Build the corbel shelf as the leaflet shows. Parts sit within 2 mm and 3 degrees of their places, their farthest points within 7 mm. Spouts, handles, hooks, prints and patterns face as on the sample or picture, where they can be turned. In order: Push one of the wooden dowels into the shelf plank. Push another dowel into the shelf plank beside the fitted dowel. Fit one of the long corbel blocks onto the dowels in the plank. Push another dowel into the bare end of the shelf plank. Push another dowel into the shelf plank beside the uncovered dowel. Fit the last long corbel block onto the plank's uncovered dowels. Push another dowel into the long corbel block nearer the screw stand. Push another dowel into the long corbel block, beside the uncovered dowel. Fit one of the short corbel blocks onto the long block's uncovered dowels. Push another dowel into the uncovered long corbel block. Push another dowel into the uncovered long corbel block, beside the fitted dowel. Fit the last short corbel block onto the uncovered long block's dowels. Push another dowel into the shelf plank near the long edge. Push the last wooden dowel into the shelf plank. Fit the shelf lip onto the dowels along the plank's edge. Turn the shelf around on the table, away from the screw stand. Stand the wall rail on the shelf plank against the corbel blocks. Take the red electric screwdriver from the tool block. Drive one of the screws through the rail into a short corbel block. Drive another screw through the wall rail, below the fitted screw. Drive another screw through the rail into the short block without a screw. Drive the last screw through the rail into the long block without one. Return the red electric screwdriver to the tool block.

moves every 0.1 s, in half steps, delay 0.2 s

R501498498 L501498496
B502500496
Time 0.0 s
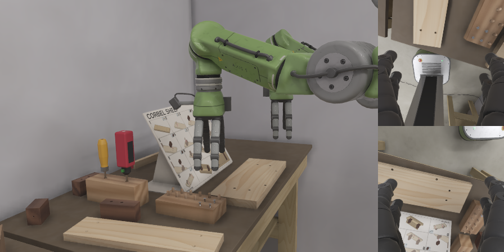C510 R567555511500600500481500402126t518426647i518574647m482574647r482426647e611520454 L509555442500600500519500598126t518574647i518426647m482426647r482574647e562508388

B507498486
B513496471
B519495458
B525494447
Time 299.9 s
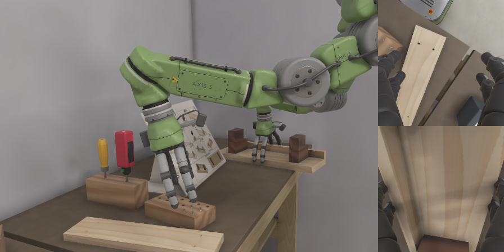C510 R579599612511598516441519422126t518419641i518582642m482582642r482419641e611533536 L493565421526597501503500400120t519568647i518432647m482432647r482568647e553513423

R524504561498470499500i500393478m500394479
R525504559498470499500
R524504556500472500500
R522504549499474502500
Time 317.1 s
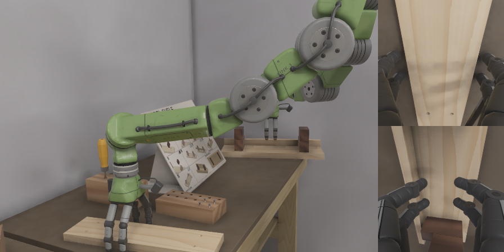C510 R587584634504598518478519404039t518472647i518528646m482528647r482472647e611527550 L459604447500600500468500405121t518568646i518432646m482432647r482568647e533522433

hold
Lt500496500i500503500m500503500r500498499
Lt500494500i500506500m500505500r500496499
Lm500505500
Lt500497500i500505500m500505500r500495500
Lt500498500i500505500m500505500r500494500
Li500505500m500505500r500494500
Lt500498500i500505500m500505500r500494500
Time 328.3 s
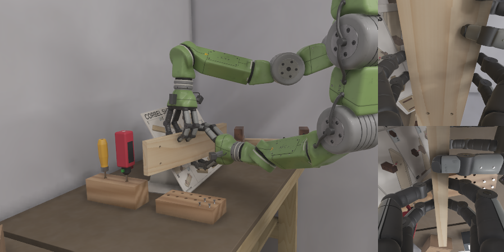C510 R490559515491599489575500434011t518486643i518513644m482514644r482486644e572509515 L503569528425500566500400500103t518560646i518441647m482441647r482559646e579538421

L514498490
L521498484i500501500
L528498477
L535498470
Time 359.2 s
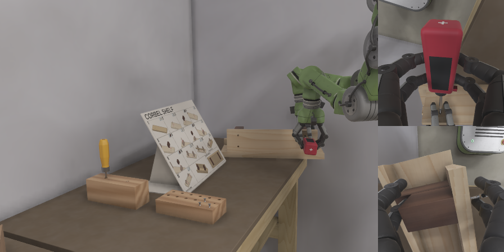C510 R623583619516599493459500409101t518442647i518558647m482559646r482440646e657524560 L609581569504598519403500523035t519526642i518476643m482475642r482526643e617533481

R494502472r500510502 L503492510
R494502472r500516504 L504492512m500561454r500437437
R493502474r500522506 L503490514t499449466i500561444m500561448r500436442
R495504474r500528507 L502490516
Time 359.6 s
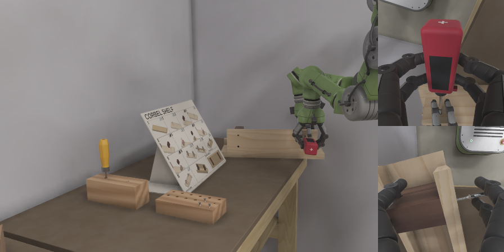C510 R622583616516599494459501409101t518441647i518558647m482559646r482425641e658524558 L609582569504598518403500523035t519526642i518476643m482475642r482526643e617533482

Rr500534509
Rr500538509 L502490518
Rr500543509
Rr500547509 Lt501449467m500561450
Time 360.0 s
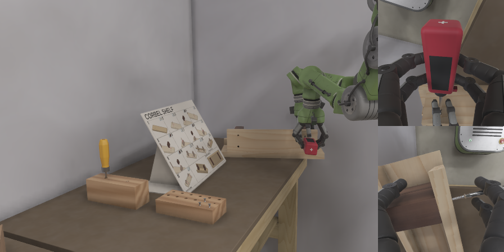C510 R621583615515599493458500409101t518441647i518558647m482559646r482421639e658524558 L609582569504598518403500523035t518526642i518476643m482475641r482526643e617533483

Rr500550508
Rr500553508 L503490514
Rr500555506
Rr500555505
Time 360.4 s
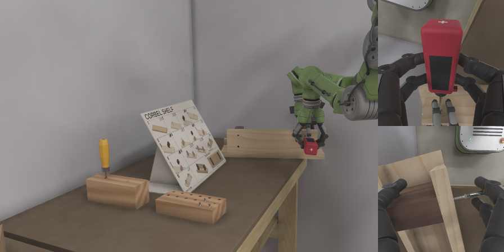C510 R621583615515599494458501409101t518441647i518558647m482559646r482424641e658524558 L609582570505598518403500523035t519526642i518476643m482476641r482526643e617533483

Rr500554504
R497510475r500554503 L501490515
R496510477r500554503 L502488518
Rr500554502 L502488518
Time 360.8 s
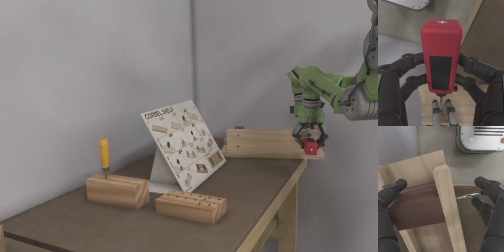C510 R621583615515599495458502409101t518441647i518558647m482559646r482428642e659524557 L609582570505598518403500523035t519526642i518476643m482476641r482526643e617533483

R497510475r500555502
hold
R495510473
hold
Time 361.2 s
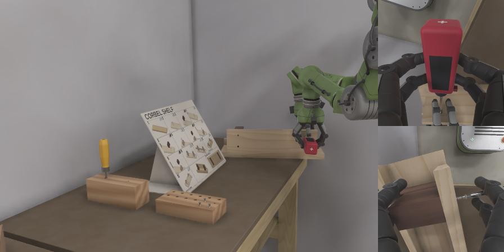C510 R621583616515599495458502409101t518441647i518558647m482559646r482429643e658524558 L609581570505598518403501523035t519526642i518476643m482476641r482526643e616533483

R496508471
R496508471
hold
R496510471
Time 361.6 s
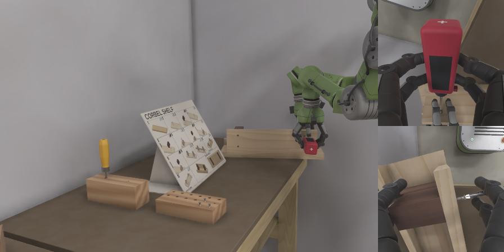C510 R621583615516599495458502409101t518441647i518558647m482559646r482428642e659524557 L609581570505598518403501523035t519526642i518476643m482476641r482526643e616533483

hold
hold
R495508473
L502490516
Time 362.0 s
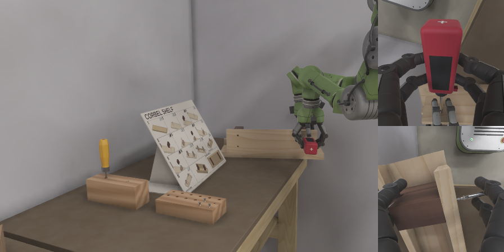C510 R621583615516599495458502409101t518441647i518558647m482559646r482428642e659525557 L609581570505598518403501522035t519526642i518476643m482476641r482526643e616533483

hold
hold
hold
L502490516
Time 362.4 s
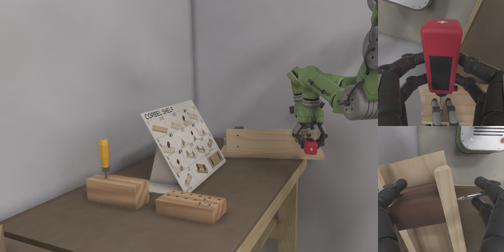C510 R621583615516599495458502409101t518441647i518558647m482559646r482429643e659524557 L609581570505598518403501522035t519526642i518476643m482476641r482527643e616533483

hold
hold
R497510473 L502488518
L503488520
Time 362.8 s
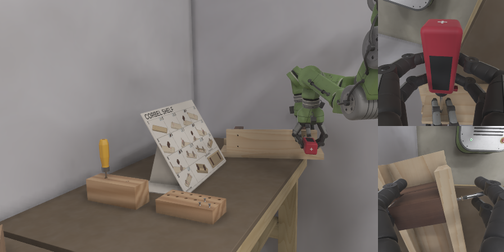C510 R621583614516599495458502409101t518441647i518558647m482559646r482429643e659524557 L609581570505598518403501522035t519526642i518476643m482476641r482527643e616533484

R495510473 L503488520
L503490520
L503490520
L503488520
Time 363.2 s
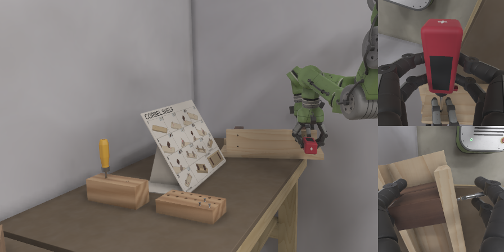C510 R621583614516599495458502409101t518441647i518558647m482559646r482428642e659525557 L609581571505598517403501522034t519526642i518476643m482476641r482527643e616532484

L504488523
hold
R497510473
L504488523
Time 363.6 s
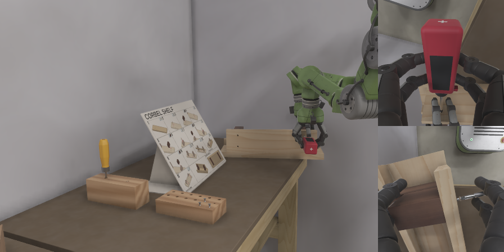C510 R621583614516599495458502409101t518441647i518558647m482559646r482428642e659525557 L609582571505598517403501522034t519526642i518476642m482476641r482527643e616532485

hold
L504488523
hold
L503486525
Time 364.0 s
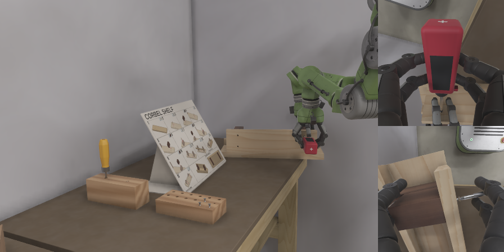C510 R621583614516599495458502409101t518441647i518558647m482559646r482428642e659525557 L610582571505598517402501522034t519526642i518476642m482476640r482527643e616532485

Li500561446m500559452
hold
hold
L503488525
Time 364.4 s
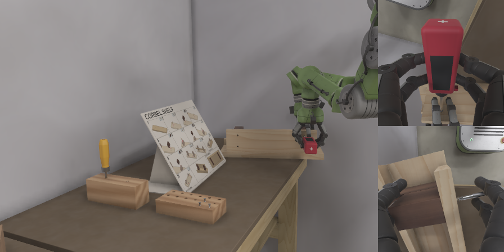C510 R621583614516599495458502409101t518441647i518558647m482559646r482428642e659525557 L610581572506598517403502522034t519526642i518476642m482477640r482527643e616532485

hold
hold
hold
L503486525
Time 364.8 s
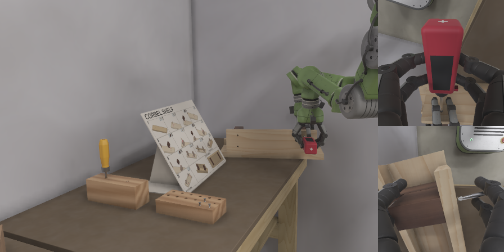C510 R621583614516599495458502409101t518441647i518558647m482559646r482428642e659525557 L610582572506598517403502522034t519527642i518476642m482477640r482527643e616532486

hold
hold
R496510471
L504488523
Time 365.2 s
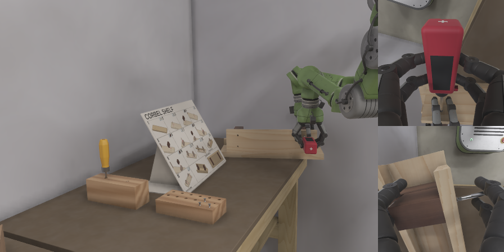C510 R621583615516599495458502409101t518441647i518558647m482559646r482428642e659525557 L610582572506598517403502522034t519527642i518476642m482477640r482527643e616532486

hold
L504486523
hold
L502486522
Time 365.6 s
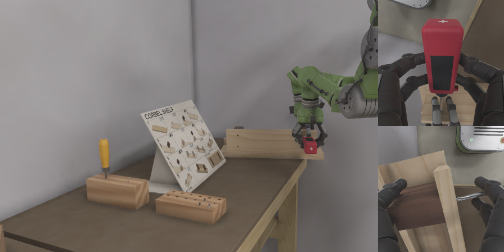C510 R621583615515599495458502409101t518441647i518558647m482559646r482428642e659525557 L610582573506598517402502522034t519527642i518476642m482477640r482527643e616532486

hold
hold
hold
hold
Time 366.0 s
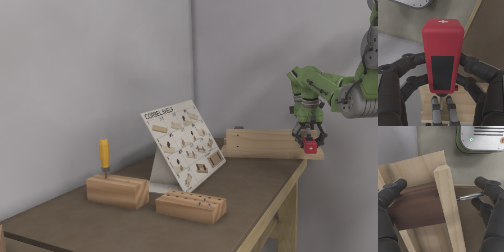C510 R621583615515599495458502409101t518441647i518558647m482559646r482428642e659525557 L610582573506598517403502522034t519527642i518477642m482477640r482528644e616532487

hold
L502488522t499448466i500560447m500558454r500435441
R499510470 Li500560449m500557456r500434440
L504486523
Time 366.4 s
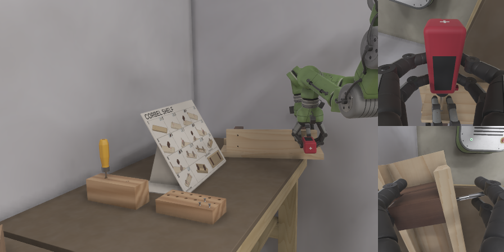C510 R621583615515599495458502409101t518441647i518558647m482559646r482428642e659525557 L610582573506598517403502522034t519528642i518478641m482478639r482528644e616532487

L503486525
hold
R498510471r500555502
hold
L505486526
L505486527
hold
R497510473
hold
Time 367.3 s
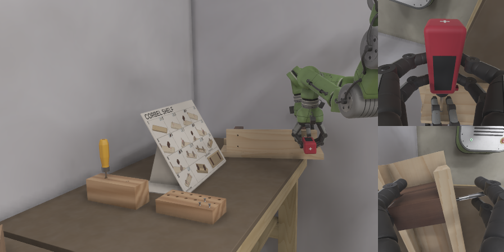C510 R621583614516599495458502409101t518441647i518558647m482559646r482428642e659524557 L610582573506598517402502522034t519528642i518478641m482478639r482528644e616532487

R498510471
hold
hold
hold
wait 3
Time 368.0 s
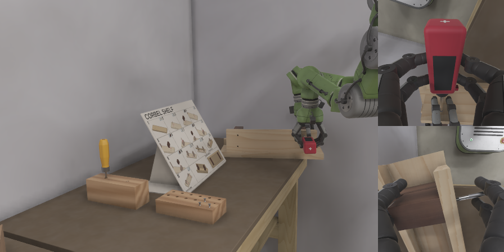C510 R621583615515599495458502409101t518441647i518558647m482559646r482428642e659524557 L610582574506598517402502522034t519528642i518478641m482478639r482528644e616532487

hold
R500510477t500497500i500504500m500503500r500552504 L504486523
R504508484 L503486520
R504508489 L502488516
R505508493 L501490513
R508508497 L501492509
R508508501 L500492504
